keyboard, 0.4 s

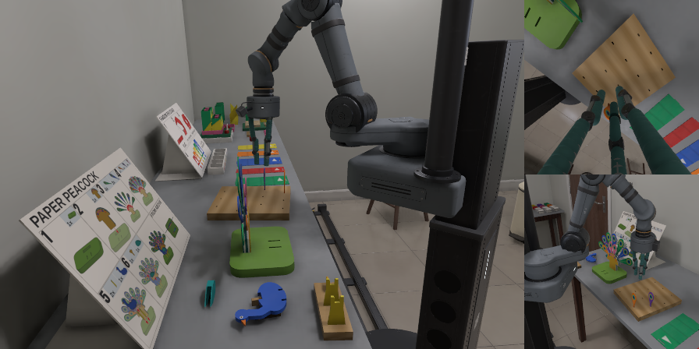R -10 319 1084, -4 100 -6, -100 -4 6, 26. Base. Camera 476, -1 32 95, 100 4 0

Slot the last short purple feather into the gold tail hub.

> d4 f19 w74 i2 e2 l2
